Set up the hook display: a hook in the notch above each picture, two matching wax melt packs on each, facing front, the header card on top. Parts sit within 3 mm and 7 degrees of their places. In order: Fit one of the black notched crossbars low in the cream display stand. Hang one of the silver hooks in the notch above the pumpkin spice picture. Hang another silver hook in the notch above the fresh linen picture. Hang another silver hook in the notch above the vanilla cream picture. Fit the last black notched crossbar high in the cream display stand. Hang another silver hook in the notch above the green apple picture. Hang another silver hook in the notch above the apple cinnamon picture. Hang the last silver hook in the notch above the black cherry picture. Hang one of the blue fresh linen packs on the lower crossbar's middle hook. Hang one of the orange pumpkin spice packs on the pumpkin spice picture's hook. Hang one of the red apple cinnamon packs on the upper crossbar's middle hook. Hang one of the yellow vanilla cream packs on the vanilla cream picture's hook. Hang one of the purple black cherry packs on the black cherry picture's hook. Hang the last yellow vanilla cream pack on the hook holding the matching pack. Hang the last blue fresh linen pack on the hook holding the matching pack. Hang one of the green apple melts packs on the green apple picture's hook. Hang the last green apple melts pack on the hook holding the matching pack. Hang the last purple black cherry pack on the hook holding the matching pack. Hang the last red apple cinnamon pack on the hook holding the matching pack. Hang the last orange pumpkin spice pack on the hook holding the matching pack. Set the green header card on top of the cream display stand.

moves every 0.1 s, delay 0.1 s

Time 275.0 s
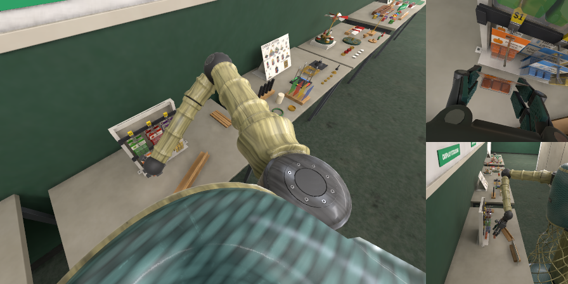C554 R415705354467586538575500566072e505582398 E457554

hold
R495500504
R491501508e500502500
R489502510
R490504511501500501500
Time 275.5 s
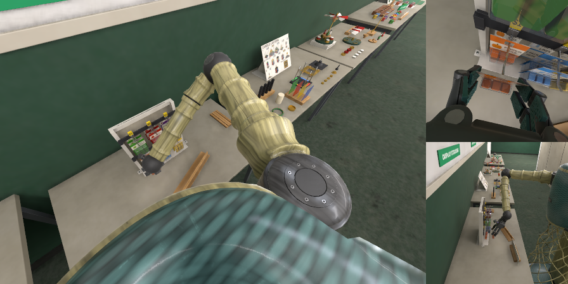C554 R413705356467586538575500566072e504583398 E457554

R489503512503500503500
R489503513504500504500
R491502510504500503500
R494503507503500502500
hold
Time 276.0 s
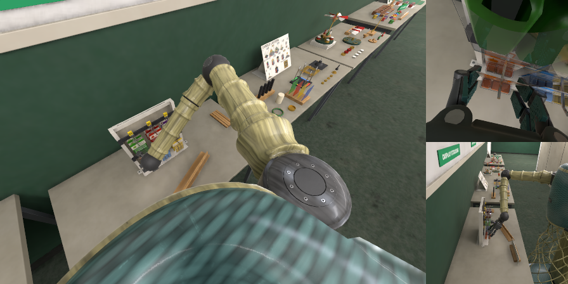C554 R407707363463583542575500566072e503585397 E457554

hold
hold
R500500500500500500508
hold
hold
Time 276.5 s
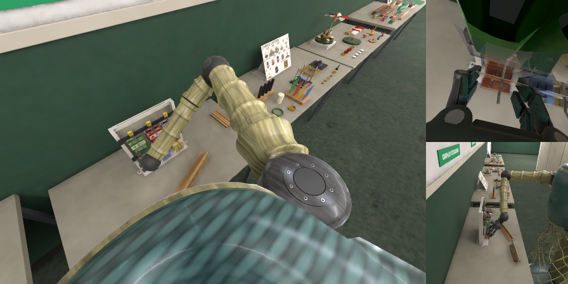C554 R407707363462582543575500566079e503585397 E457554

hold
R502495497
R506487492
R513479484500499500500
R520473476500498500500
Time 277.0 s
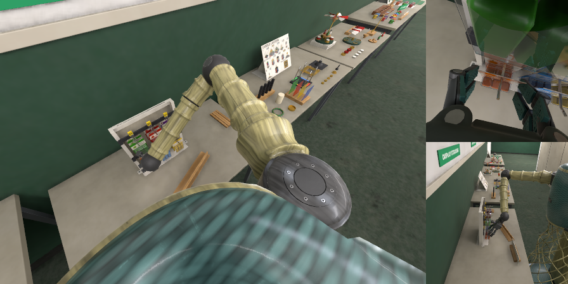C554 R408705361462582543575500566080e504584398 E457554

R520467473500493499500
R510463476499485499500
R502459479498478498500
R499455479497473496500
R498453477497470496500
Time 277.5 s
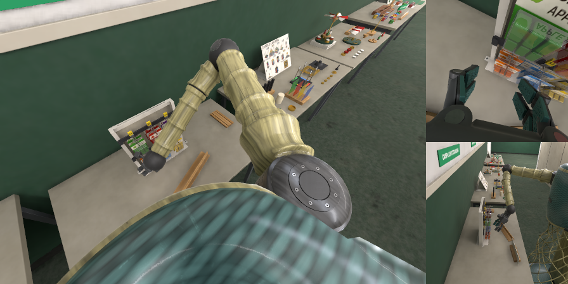C554 R415684347454584530554500584080e512562400 E457554

R497452476498469496500
R497454475499469496460e503434488
R497456473499468495460e504443487
R497460471499468495460e503454487
R498466471499469496463e489446478
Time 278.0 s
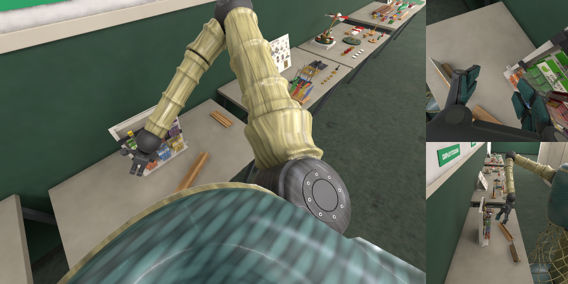C554 R415659334452588500498499600055e516532394 E457554

R498472470500471496500e472434466
R496479470501474496500e462435459
R496484470501475496500
R497491472501477497500
R498499473502478498500e466477471
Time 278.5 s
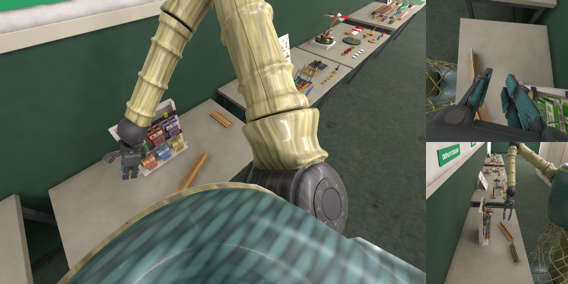C554 R414647318464591479449500586030e497501373 E457554

R499504472502477498500e481507497
R499508473502474497500e492532519
R499513476502470497500
R498516479502468498500
R498517480503468498500
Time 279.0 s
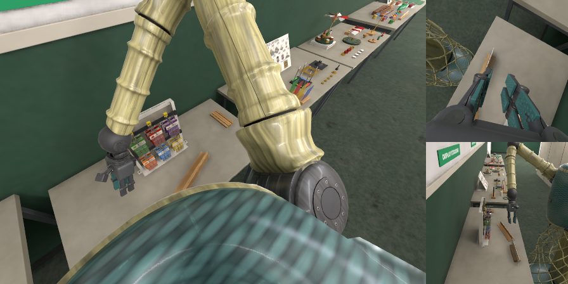C554 R413650304480593470417500556030e489510376 E457554

R497517482504468499500
R497517484504467500500e475529501
R498518486504467500500e475528499
R498518488504468500500
R498518489504468500500
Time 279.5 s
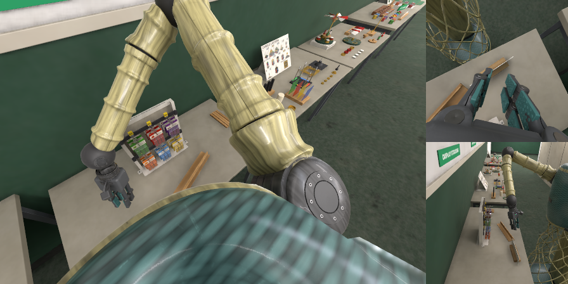C554 R412660295501596471400500497030e477528379 E457554

R497518489504468501500
R497519489504468502500e473518489
R498519490503468502500e474516488
R498519492503468503500e474511484
R497519492503468503500e476512485
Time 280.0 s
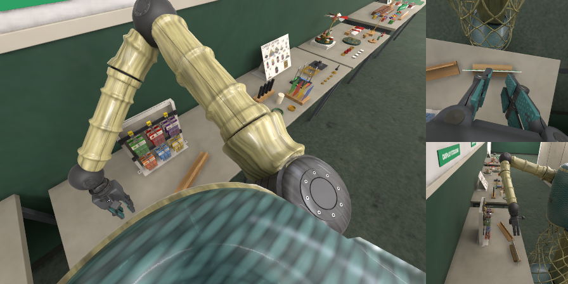C554 R411670289514598483420500440030e461538373 E457554

R497519491503468503500
R497519492502468504500
R497519492501468504500e480510484
R497519492501468504500e482511486
R497519493501468504500e484511487
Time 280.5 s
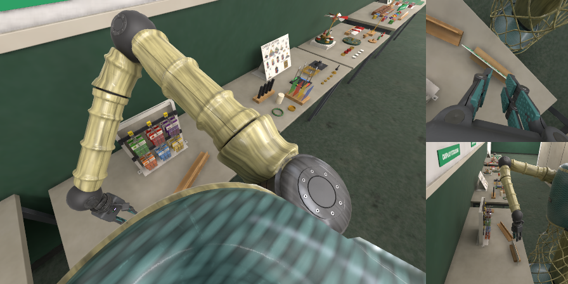C554 R409682284513599497477500403030e447545363 E457554

R497519493500468504500e485510487
R497519493500468504500e486510488
R496519493499468504500e488509490
R497520494498468504500e490510491
R497519493498469504500e491510492
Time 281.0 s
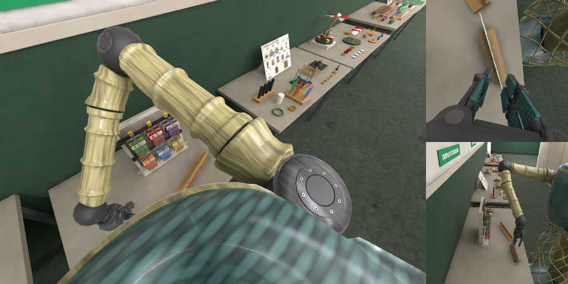C554 R407692281506600502532500405030e441550358 E457554

R497520494498472503500e491511492
R497522495498476503500e491513492
R498520497499484502500e494513496
R500516499500492501500
R500509499
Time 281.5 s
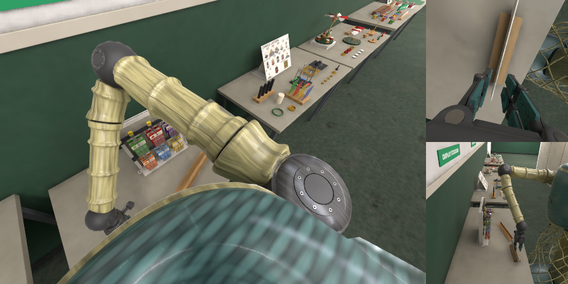C554 R406703278500600501573500431030e436557354 E457554

hold
R500500500
hold
hold
hold
R500507499
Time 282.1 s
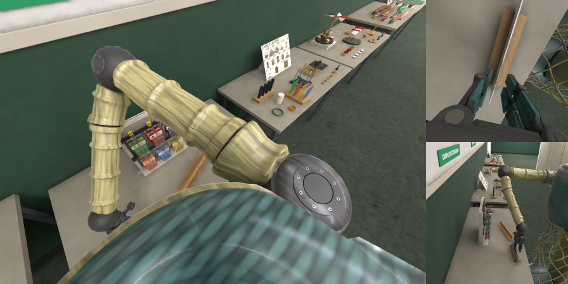C554 R406706278499600501574501433030e435558353 E457554

R500515499
R499520499499500500500e497518499
R499521499e498520500
R500517500e498515499
R500511499500500500470e499509500
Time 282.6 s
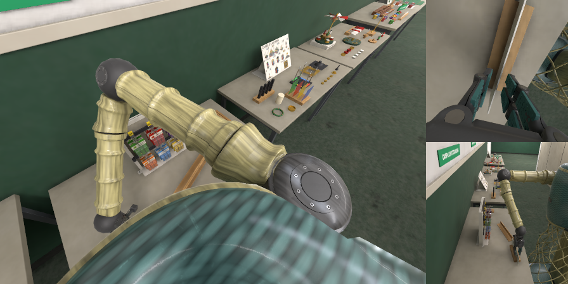C554 R405716277500600500574500433030e433567352 E457554

R500504499e499504499
Re500502500
R500500500
R500498500
R500489500
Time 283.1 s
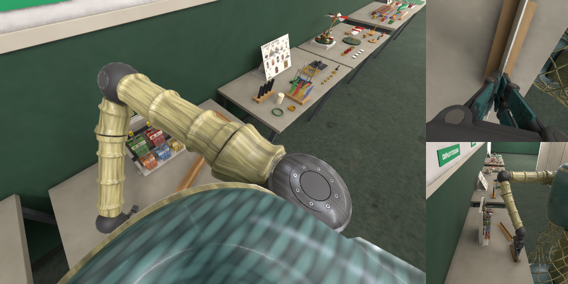C554 R405717277500600500574500433002e433568352 E457554

R501479500e503481502
R501470501501506500500e507478506
R499466503501515500500e510477509
R498469505500523500500e512482511
R498474506500530500500e514488514
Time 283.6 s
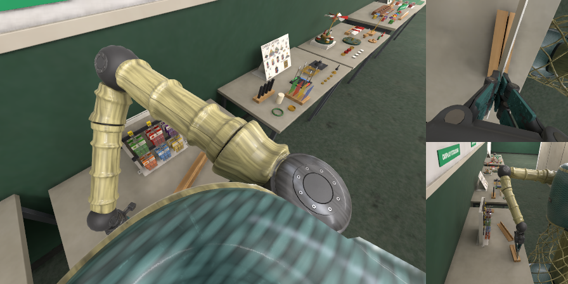C554 R405701279499600501559501419002e437557356 E457554

R498476508501533500500e514491514
R497476508501533500500e513490512
R498477508501533500500e512489510
R498477509501533500500e514489512
R498476509501533500500e513488510
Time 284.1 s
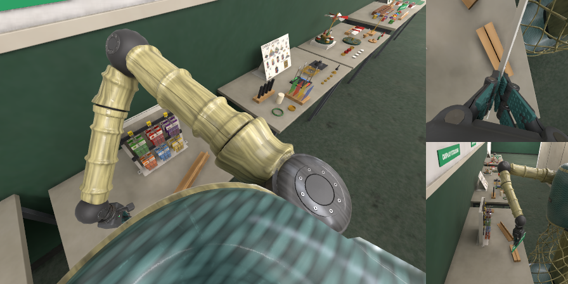C554 R404688283500600502499502400002e445551363 E457554

R498476509501533499500e513487510
R498476510501533499500e513487509
R498476510501533499500e514486509
R499476510500532500500e515486509
R499476511500533500500e515485508
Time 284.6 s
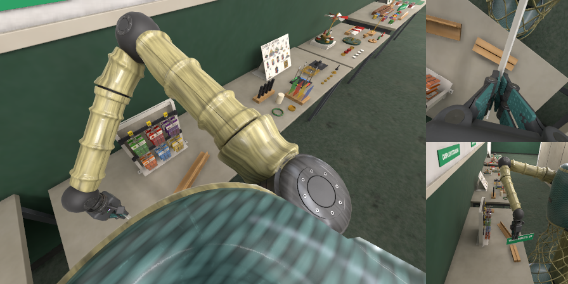C554 R403674289503600502439503421002e453543368 E457554

R499476512500533499500e515484507
R499476512500532499500e516486508
R499475513501533499500e517485508
R499476514500533499500e517485507
R499476514500533499500e519484508
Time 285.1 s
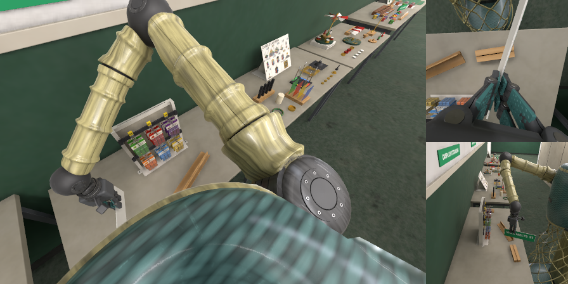C554 R402661296505600500404505473002e463534372 E457554

R500475515500533499500e519482506
R500475516500532499500e520480505
R500475517500532499500e522483507
R501475518500533499500e523483506
R501475520500533499500e524481505
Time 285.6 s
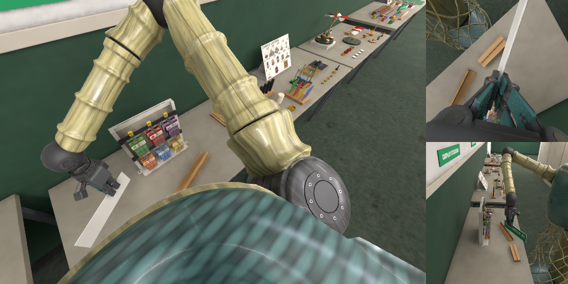C554 R402648305505600497405506529002e472526375 E457554

R501474521499533500500e526480505
R502474522499533500500e528480505
R503474524500532499500e528481504
R503474526500532499500e528481503
R503473529499533500500e531481503
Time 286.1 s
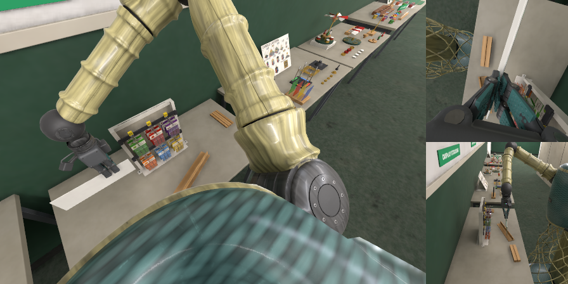C554 R404632319502600493446507584002e490513378 E457554

R504473531499532500500e532482502
R505474533500532500500e532483501
R505475535500532500500
R504478534499532500500
R503480532499532500500e524485496
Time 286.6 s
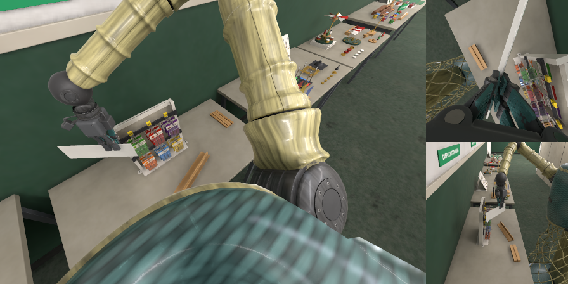C554 R406619338497600491506509599002e508504379 E457554

R502483530500532500500e520486495
R502485529500533500500e516486494
R501488528500533500500e513485492
R501490526500532500500e509485491
R500491525500532500500e506485490
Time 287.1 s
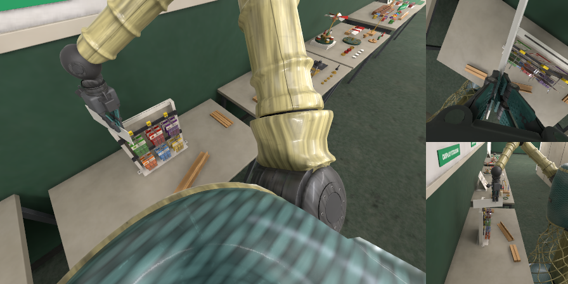C554 R407612353492599493559510580002e516497376 E457554

R499493524500533501500e503484488
R499496522500533501500e500484487
R498496521500533501500e496484485
R497498520501533501500e492484484
R497500520501533501500
